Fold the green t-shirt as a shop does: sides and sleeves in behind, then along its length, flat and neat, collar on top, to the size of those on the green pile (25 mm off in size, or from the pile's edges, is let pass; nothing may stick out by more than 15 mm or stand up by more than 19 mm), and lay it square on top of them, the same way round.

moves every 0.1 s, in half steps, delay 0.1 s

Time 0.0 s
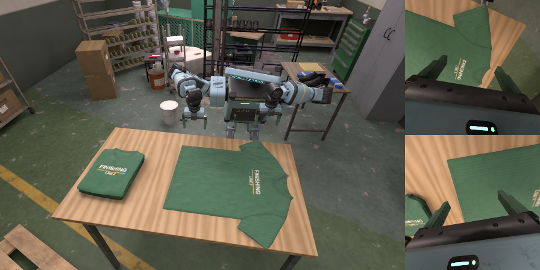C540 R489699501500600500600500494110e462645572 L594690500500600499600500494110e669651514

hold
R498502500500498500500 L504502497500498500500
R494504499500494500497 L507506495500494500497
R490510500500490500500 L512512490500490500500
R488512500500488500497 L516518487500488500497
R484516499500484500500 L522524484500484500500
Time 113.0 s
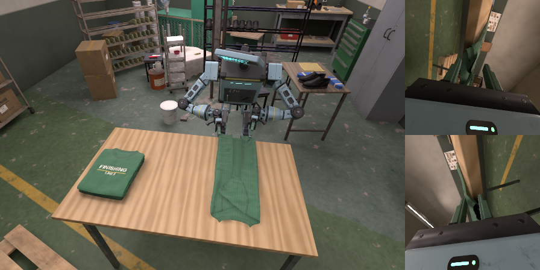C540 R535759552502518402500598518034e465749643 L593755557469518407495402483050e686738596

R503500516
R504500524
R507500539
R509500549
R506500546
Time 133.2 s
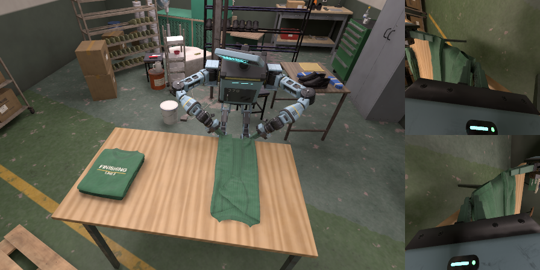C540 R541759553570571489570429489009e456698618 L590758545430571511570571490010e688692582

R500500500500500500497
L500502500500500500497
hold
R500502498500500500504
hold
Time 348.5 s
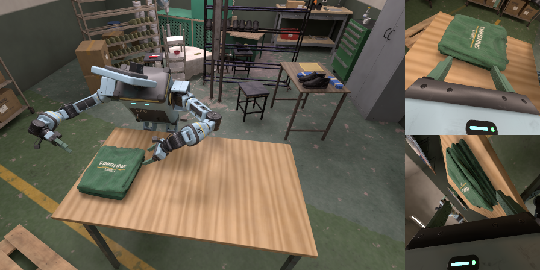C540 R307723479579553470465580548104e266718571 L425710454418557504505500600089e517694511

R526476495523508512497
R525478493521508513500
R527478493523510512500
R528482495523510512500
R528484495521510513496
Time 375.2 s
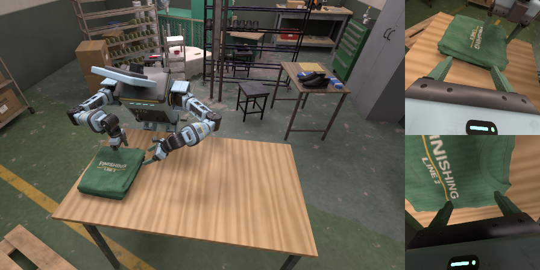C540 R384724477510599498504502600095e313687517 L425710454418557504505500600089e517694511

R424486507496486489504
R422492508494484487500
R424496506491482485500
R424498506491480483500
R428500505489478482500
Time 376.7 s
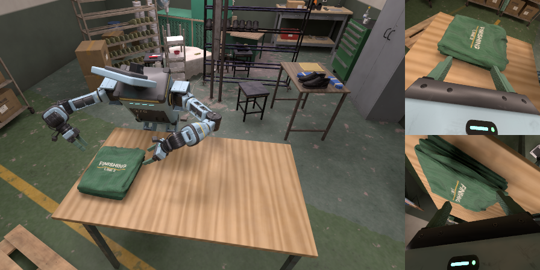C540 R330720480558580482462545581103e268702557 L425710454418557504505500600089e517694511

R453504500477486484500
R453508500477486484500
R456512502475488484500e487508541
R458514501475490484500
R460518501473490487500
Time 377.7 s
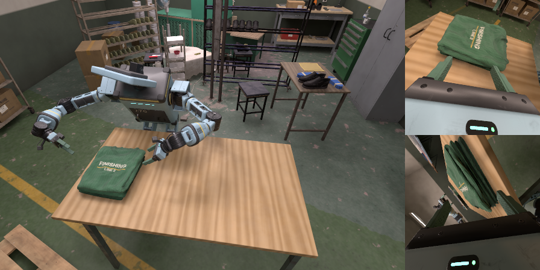C540 R306728481582547467467586540106e262710577 L425710454418557504505500600089e517694511

R469532499473498487500e506536511
R472530501474498488500e511546506
R480526500476498490500e514546501
R484522499480498491500e520550496
R490516500487498494500e523554494
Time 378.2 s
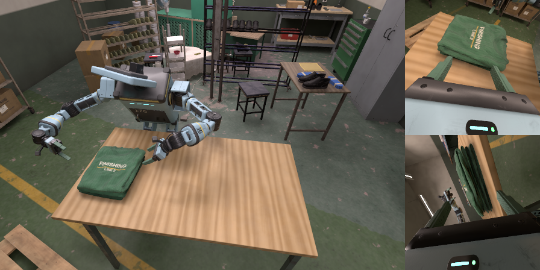C540 R298736481588527460478596516106e264720580 L425710454418557504505500600089e517694511

R494512499491500496500e521546494
R496506499e514526498
R498502500
hold
hold
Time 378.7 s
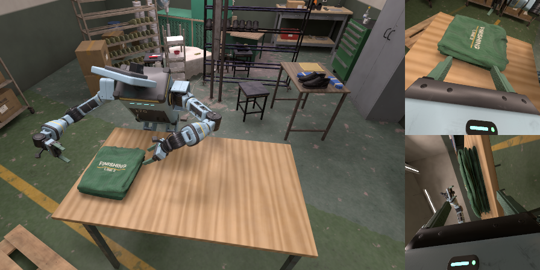C540 R296739481589520458481598508106e269730579 L425710454418557504505500600089e517694511

L494498513500496498500
L489494528500490498504
L483488544499484496500
L479486555501480494500
L476484559501478494500
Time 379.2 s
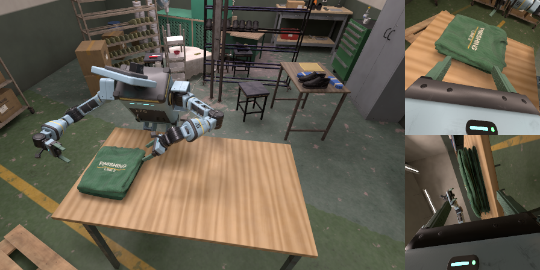C540 R296739481589520458481598508106e269730579 L422709461419559497496500600093e521692514

L476486561501476494504
L476486561501476496500
L476486561501478496503
L476486559503478493500
L476486559503478493500e494462501
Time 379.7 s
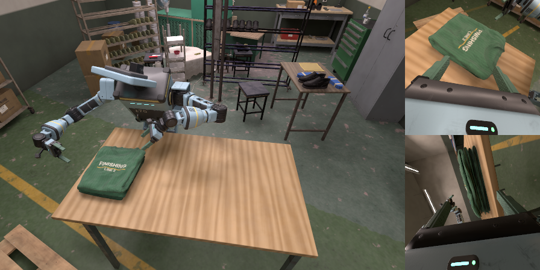C540 R296739481589520458481598508106e269730579 L415705478425563480474500597100e526685519

L474486561503476493500e489460496
L476484561503476495505e482458493
L476484559503478495500
L476486559503478495500
L474486561503476495500
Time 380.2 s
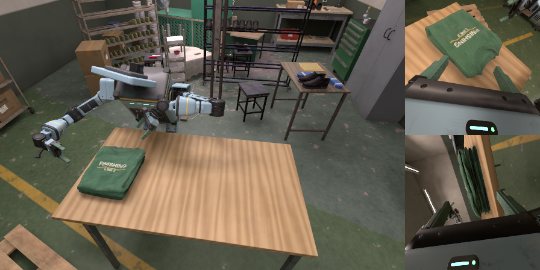C540 R296739481589520458481598508106e268730579 L408701494435567466454500589105e522674518

L476486559505478495503
L480488546505482495500
L488492533504486497500
L493498518
hold
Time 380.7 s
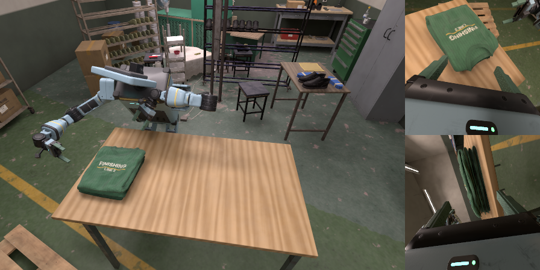C540 R296739481589520458481598508106e269730579 L403698507443571457440500580108e510662513

hold
hold
L502500487501504496500
L504500475503510493495e511506504
L507504458506516491500e515514503
L509508446508520488495
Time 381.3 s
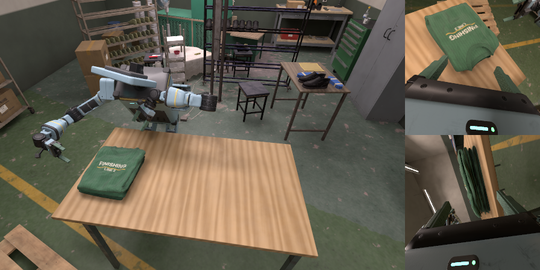C540 R296739481589520458481598508106e269730579 L403698505444573460443500582103e510663513

L509512437509522484500
L510516433509524482495
L508518433509524482500
L507522436507524482495
L507524436505524481500
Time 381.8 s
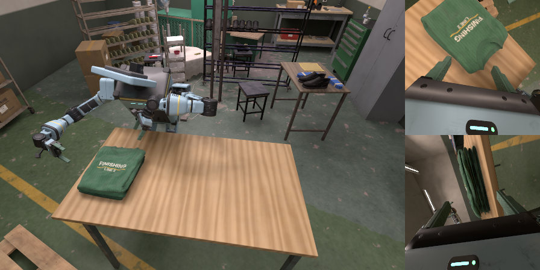C540 R296739481589520458481598508106e269730579 L406701488449583479461500592093e509669510

L507526436505524481495e461506476
L505526436504524479500
L505526436504524479495
L503530438502524479500
L503530438500524480495
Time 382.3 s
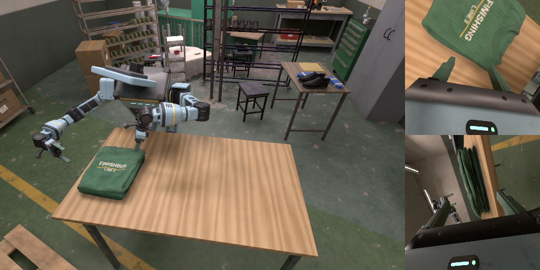C540 R296739481589520458481598508106e269730579 L408708470463593494483500599078e498672503

L504530440500522478500
L502532445500522478495
L500534445498522478500
L500538445498522478495
L500546445496522478500
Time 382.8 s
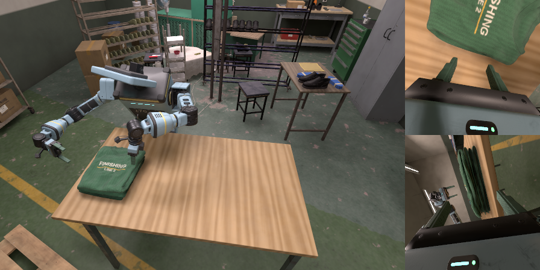C540 R296739481589520458481598508106e269730579 L408717454482598501505500600068e481674497

L501554447496520478500
L500562453497514484500
L498570464497508492500
L497572474497504496500
L495566485498500498497
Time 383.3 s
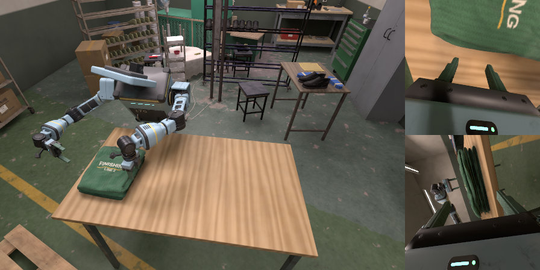C540 R296739481589520458481598508106e269730579 L408733441498600501520499598063e464681494

L495552493
L496536499
L498518498
hold
L500498500
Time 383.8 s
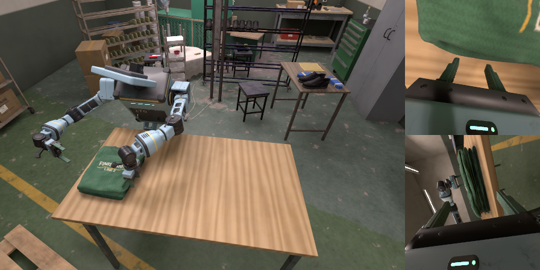C540 R296739481589520458481598508106e269730579 L407745438499600500520500598060e461688494

hold
hold
hold
L496500501
L492500503500502502500
L491500504
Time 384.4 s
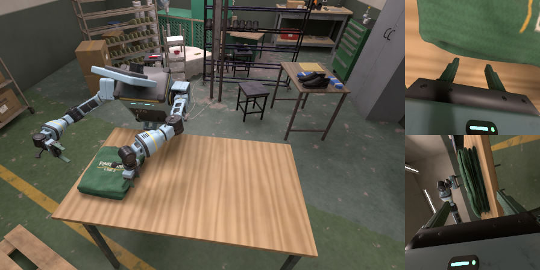C540 R296739481589520458481598508106e269730579 L407745438499600500520500598060e461687494

L488500502
L486500502
L486500502
L486500502
L486500502
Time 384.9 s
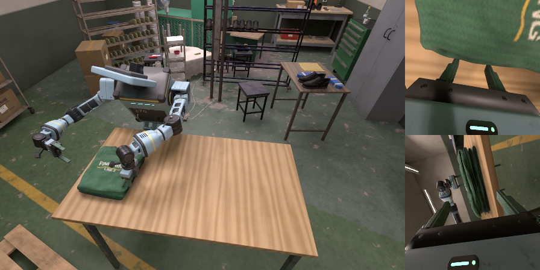C540 R296739481589520458481598508106e269730579 L403745439498600500521500598060e459688494

L488500502
L491500504
L494500503
L496500501
hold
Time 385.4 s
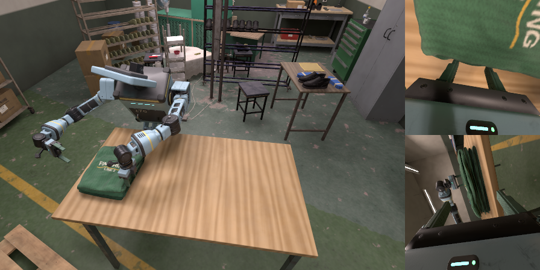C540 R296739481589520458481598508106e269730579 L401745440498600500521500598060e457688494

L498500500
hold
hold
hold
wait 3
L508500499
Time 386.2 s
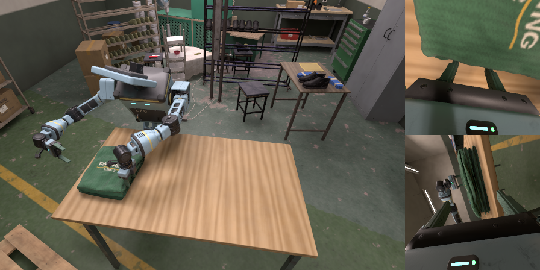C540 R296739481589520458481598508106e269730579 L400745440498600500521500598060e456688494

L516498497500498500500
L522494496
L526490495502500502500
L522480496503500506500
L514472500502500510500e528482499
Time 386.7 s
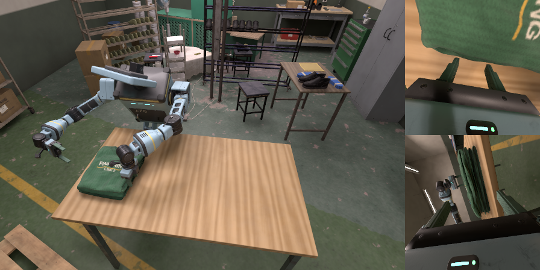C540 R296739481589520458481598508106e269730579 L405744439498600501521500598060e460687494

L508468501502500512500
L504470501502500512500
L500472502502498514500
L499476504504498513500
L498476502502500514500
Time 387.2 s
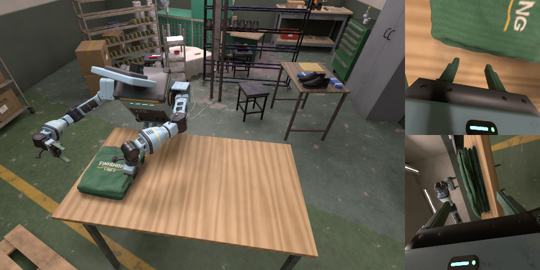C540 R296739481589520458481598508106e268730579 L407736439487599503520500598060e468684494

L498478502502500514500
L499480504502498514500
L497482505502498512500
L497484505504498511500
L495486505504500511500
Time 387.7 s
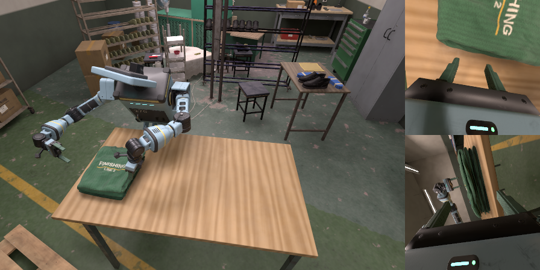C540 R296739481589520458481598508106e268730579 L406730440474597505519500598060e473683494

L495492505502500512500
L496494503501500508500
L498498500501500504500
hold
hold
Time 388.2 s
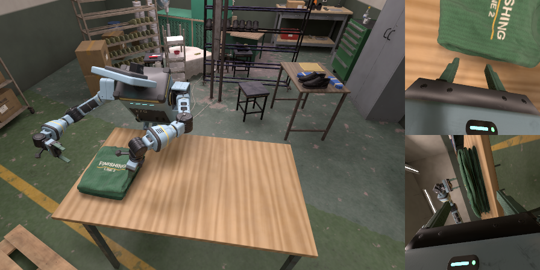C540 R296739481589520458481598508106e268730579 L405727441467594507519500598060e476684494

hold
L507480505501498506508
L514460512502496514520
L524446518504494522500
L530444521505494526512
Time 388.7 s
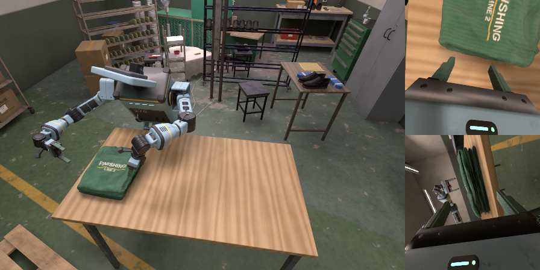C540 R296739481589520458481598508106e268730579 L407722443460591507517500599080e480683495

L533444525505494528500
L533448527505494528508
L536454530505492528500
L538458532503492528507
L541462533503494528500
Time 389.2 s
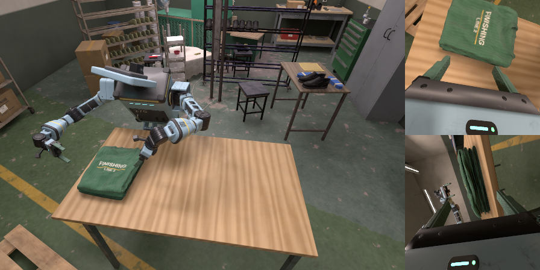C540 R296739481589520458481598508106e268730579 L416709450439579507511500599098e500685501

L541466535503494528503e570514540
L536474532502494524500
L531482527501496518500
L517492515502498510500
hold
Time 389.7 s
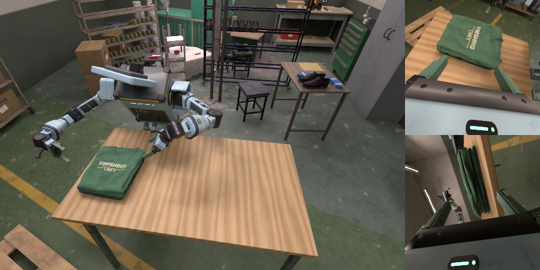C540 R296739481589520458481598508106e269730579 L427700459422562504505500600108e518689511

hold
hold
hold
hold
hold
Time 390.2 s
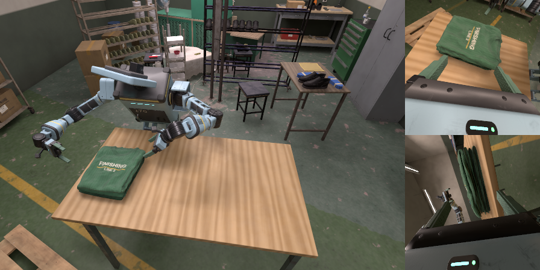C540 R296739481589520458481598508106e269730579 L427700459421562504505500600108e519689512

hold
hold
hold
hold
hold
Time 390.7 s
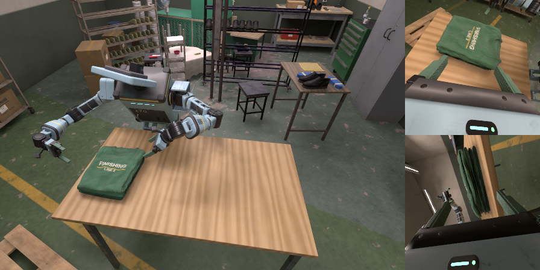C540 R296739481589520458481598508106e269730579 L427700459422562504505500600108e519689512

done
